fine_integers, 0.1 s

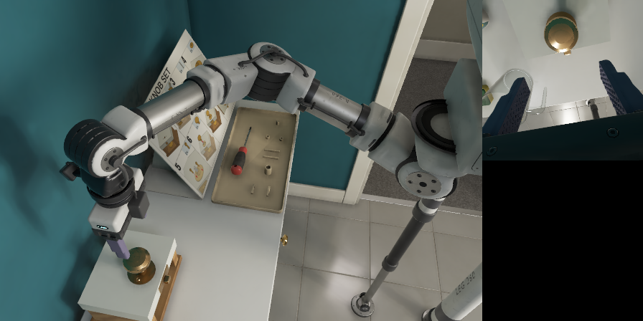R 765 225 295, 0 1 -100, 0 -100 -1, 75. Base. Camera 492 546 926, 13 -63 -76, -98 -19 -1
76486,22477,29522,-31331,0,-35,7499,0,0,0

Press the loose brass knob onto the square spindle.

76267,22518,30360,-31341,-8,7,7499,-7,-8,-1
